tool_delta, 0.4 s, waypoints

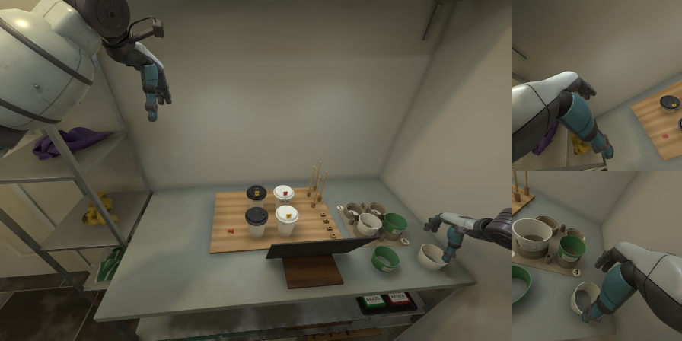R 664 638 444, 1 100 0, 26 -1 96, 104, tips 21 -5 153, 34 119 155, 9 120 154. L -277 189 579, 0 100 0, 12 0 -99, 119, tips 22 14 152, 30 -130 154, 6 -130 154. Base. Camera 750, 0 58 81, 100 0 0

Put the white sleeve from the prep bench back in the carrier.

R488488528501501505501t500500500i500500500m500500500 L500500500500500500500 B500500500
